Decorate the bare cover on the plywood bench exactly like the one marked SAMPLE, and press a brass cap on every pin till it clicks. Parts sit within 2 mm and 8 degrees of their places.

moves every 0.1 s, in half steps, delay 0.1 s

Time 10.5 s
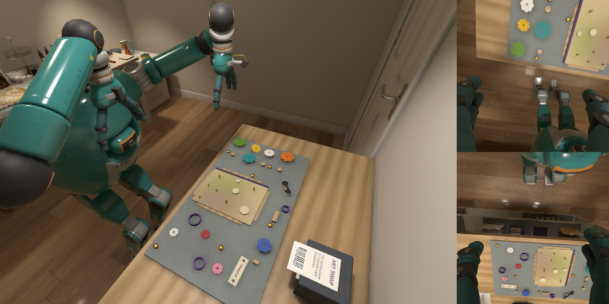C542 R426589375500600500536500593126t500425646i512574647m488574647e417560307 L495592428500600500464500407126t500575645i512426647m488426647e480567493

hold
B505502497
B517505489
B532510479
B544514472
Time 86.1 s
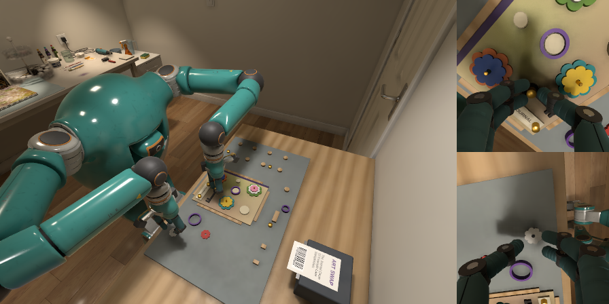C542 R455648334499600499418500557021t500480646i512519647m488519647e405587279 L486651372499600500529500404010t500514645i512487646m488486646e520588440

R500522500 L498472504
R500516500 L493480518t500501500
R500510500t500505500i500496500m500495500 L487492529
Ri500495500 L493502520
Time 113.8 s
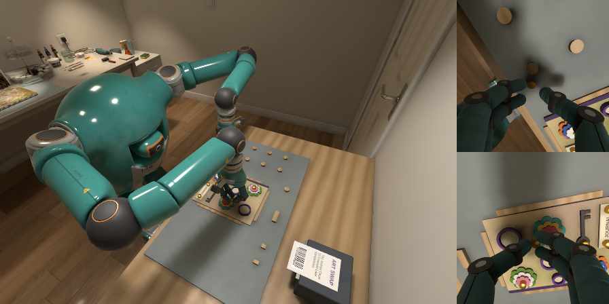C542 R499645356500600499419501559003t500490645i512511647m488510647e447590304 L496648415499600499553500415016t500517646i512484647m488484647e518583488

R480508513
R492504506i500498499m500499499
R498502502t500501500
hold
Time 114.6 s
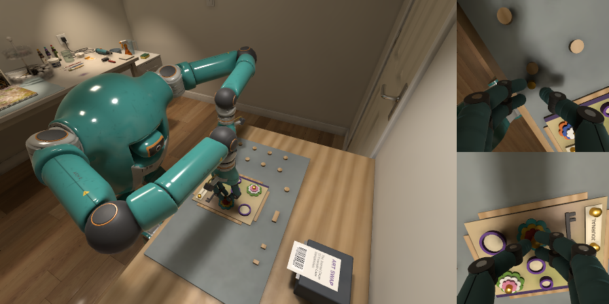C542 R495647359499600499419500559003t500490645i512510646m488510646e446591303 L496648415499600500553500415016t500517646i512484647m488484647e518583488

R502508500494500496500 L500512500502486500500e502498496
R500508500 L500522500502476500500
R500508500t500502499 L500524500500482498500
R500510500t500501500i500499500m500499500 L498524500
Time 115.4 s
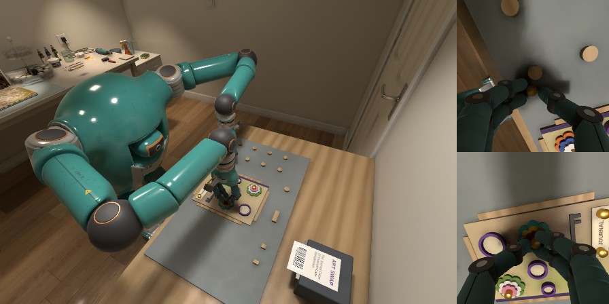C542 R496649359502600495419504559004t500489646i512511647m488510646e447592304 L495653415500600500563500422014t500516646i512485647m488484647e518585487

Rm500504500 Lt500497499i500503499m500503499
Lt500494498i500505498m500505498
Lt500494497i500504498m500505498
R500498500m500502500 Lt500495498
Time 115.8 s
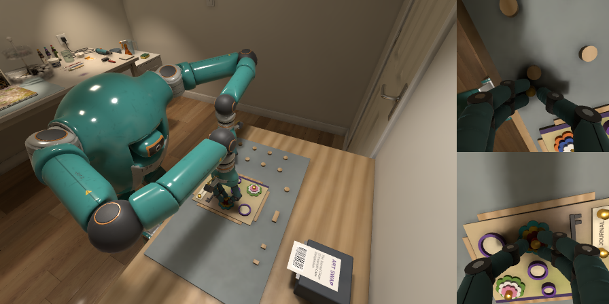C542 R496649359501600495419504559011t500486646i512514646m488513646e447592304 L496654415500600500563500422007t500513644i512489646m488488646e518585487

R498486500i500501500 Lm500502500
R494474504t500499500i500499500 Lt500498500
R484480513i500499500 L500502500
R475492517i500499500
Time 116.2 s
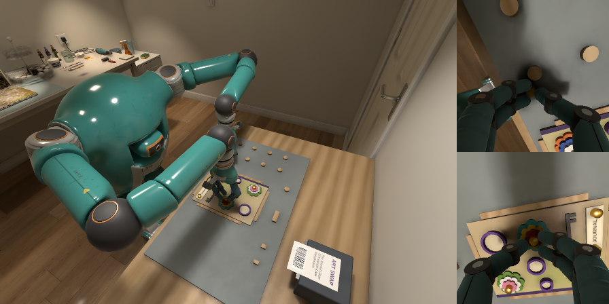C542 R495646359502600495419504559012t500485646i512514647m488515646e447590304 L496654415500600500563500422004t500511644i512490645m488490645e518585487

R480502513i500501500
R492508504i500501500 L500500502
R500514500
R500518500 Lt500498499i500502500
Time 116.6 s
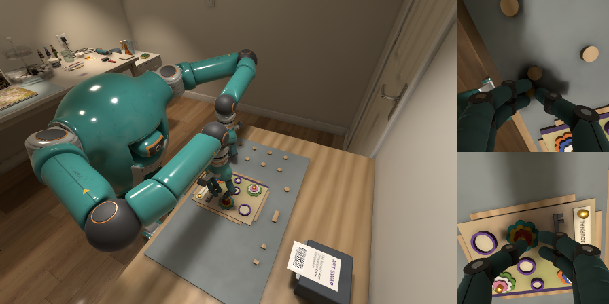C542 R491647361502600495419504559012t500485646i512515647m488515646e446590304 L496654415500600500563500422004t500511644i512490645m488490646e518585487

R500522500 Lm500502499
R500524500 L500498500
Rt500497501 L500490498
R496518502t500496502 L502482496t500497499
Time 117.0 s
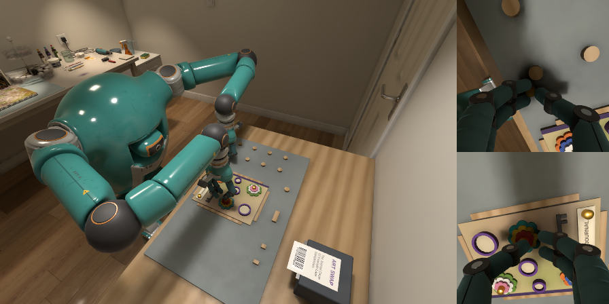C542 R492647361503600495420506559010t500487644i512515647m488515646e446591304 L495653415500600500563500422003t500511644i512490646m488490645e518585487

R496502502502498504500t500495503 L499480486
R494484500t500489503i500505500m500505500 L495480472
R486476491t500481502i500513500m500513500 L488480448
R471470479t500486500 L481478429
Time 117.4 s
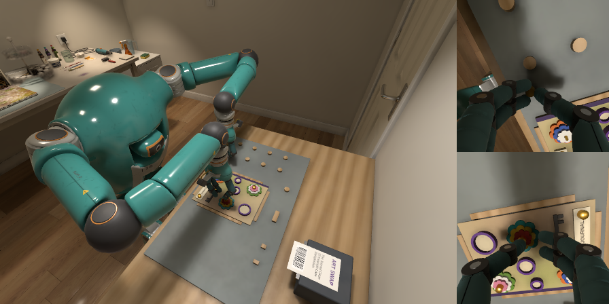C542 R491645361502600495419504558019t500480646i512517647m488517646e446591304 L495649411500600500563500422003t500510644i512490646m488490645e519584483

R447462462502500502500t500493499e454472458 L479482419500498500500i500502499e515494407
R428452449t500500499 L481488421
R418450443502500502500i500502500 L481494431
R418456445504500504500 L484498445
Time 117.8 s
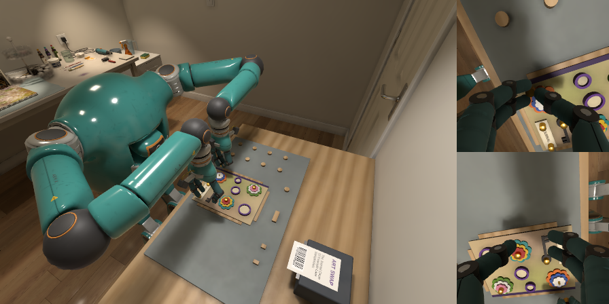C542 R478636353502600497419503559040t500470646i512527647m488527646e437585295 L490646394499600501563501423003t500510644i512490646m488490645e522583465

R426462451 L491502462
R440470460502500504500 L495506478
R461482473 L498506490498500500500
R477492485
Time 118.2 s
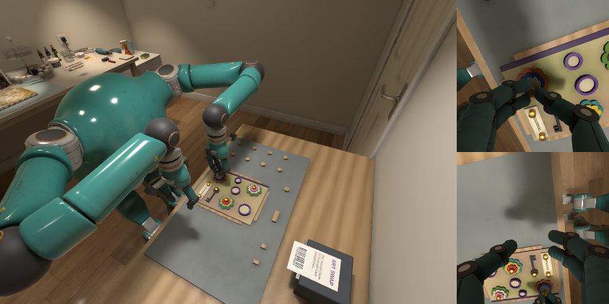C542 R464629343500600499419501559040t500471646i512528647m488528646e420580285 L488646387499600500563501423003t500510644i512490645m488490645e522584455

R490498492
hold
hold
hold
L502502500
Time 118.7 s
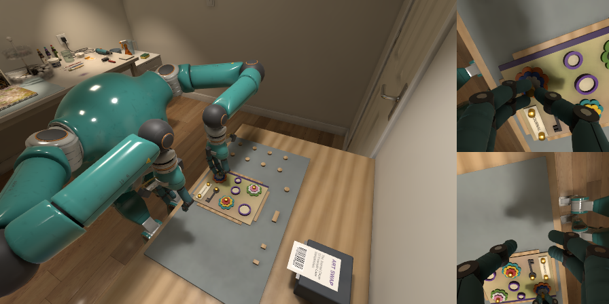C542 R461628341499600499419500559040t500471646i512528647m488528646e416580284 L488646387499600500563500423003t500510644i512490645m488490645e522585454

L504504500
L504506500
L502508500
L500510500
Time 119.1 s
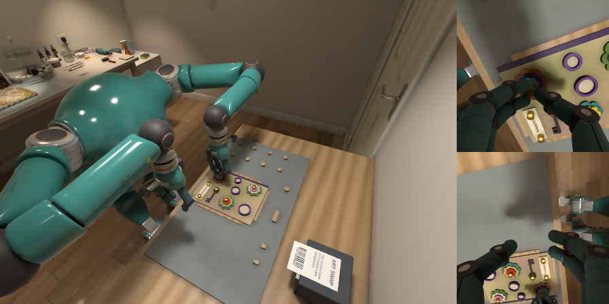C542 R462628341499600499419500559040t500471646i512528647m488528646e416580284 L489647387499600500564500423003t500510644i512490645m488490645e522585455

L498510500t500498500
Lt500499500i500501500m500501500
L500502500t500501500i500499500m500499500
Lt500502499i500498500m500498500
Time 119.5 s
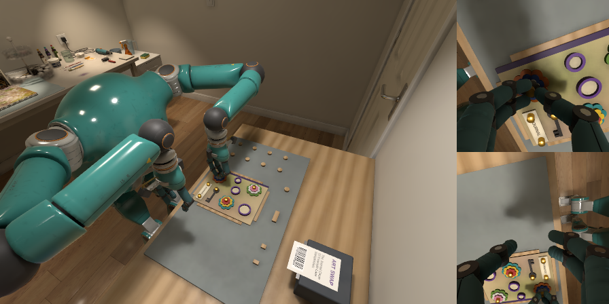C542 R462628341499600499419500559040t500471646i512528647m488528646e416580284 L488649387499600500564500423003t500510645i512490646m488490646e522586455

hold
Lt500501500
hold
hold
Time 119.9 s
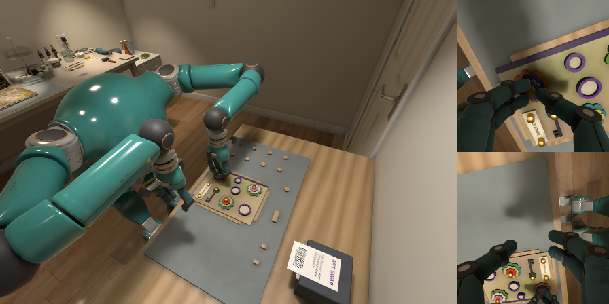C542 R462628341499600499419500559040t500471646i512528647m488528646e416580284 L488649387499600500563500423007t500512644i512489645m488488645e522586455

L500498500
L500484502
L496472506t500501500i500498500m500499500
L487478517t500502501i500498501m500498501
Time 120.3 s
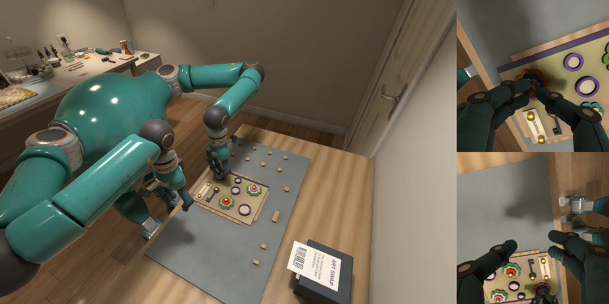C542 R462628341499600499419500559040t500471646i512528647m488528646e416580284 L488647387499600500564500423007t500512644i512489645m488488645e522586455

L479494523i500498501
L483504517t500502501i500498501
L494508506
R500500500 L500514502
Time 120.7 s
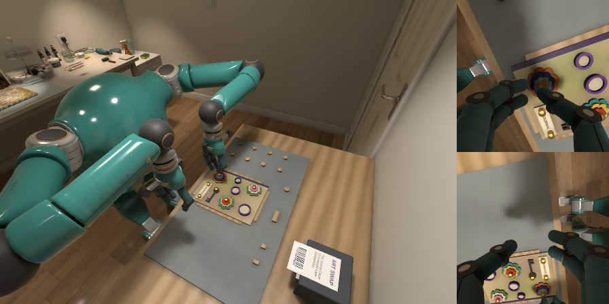C542 R462628341499600499419500559040t500471646i512528647m488528646e416580284 L485645391499600499564500423011t500514645i512486646m488486646e522584457

L500518500t500501500
L498518500m500499500
L498520502
L498520502t500504502
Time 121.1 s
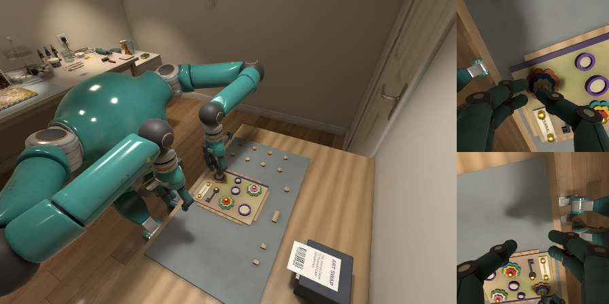C542 R461628342499600499419500559040t500471646i512528647m488528646e416580284 L485647390500600499564499423009t500512643i512486646m488486646e522585457

L498514504t500505503
L498498504t500507504
L500482504t500513504i500494500m500495500
L512474508502498502500t500522502i500486500m500487500e499478514
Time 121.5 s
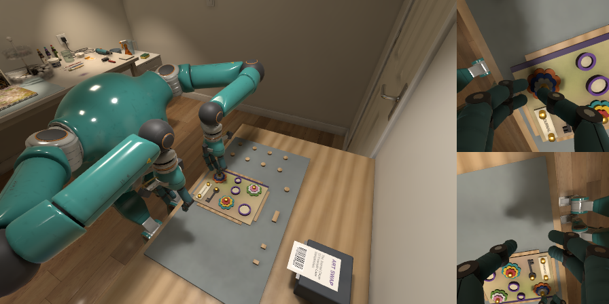C542 R461628342499600499419500559040t500471646i512528647m488528646e416580284 L485646391500600499564500423013t500516645i512486646m488485646e522585457

L527472517502494502500t500514500m500487500
L549468532500490500500t500506499
L570462543500486500500t500499499
L578462549500484500500
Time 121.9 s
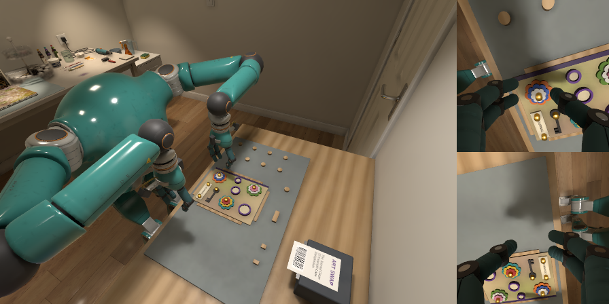C542 R462628341499600499419500559040t500471646i512528647m488528646e416580284 L493639396499600500568500426041t500531646i512473647m488473646e522581464

L578464551500484500500
L578466551502484500500
L578468549502484500500
L568474541500486500500
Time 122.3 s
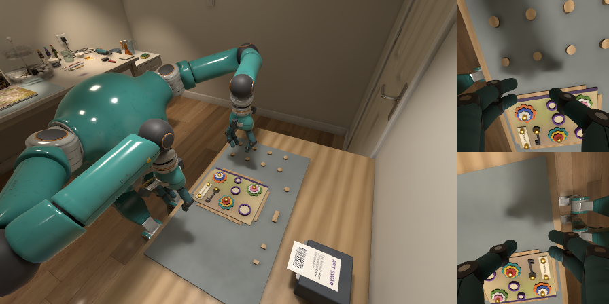C542 R462628342499600499419500559040t500471646i512528647m488528646e416580284 L511632407499600500576501435041t500530646i512472647m488472646e519577480

L555480536500488500500
L539488525500492500500
L523494513502496498500
L510498506502498498500
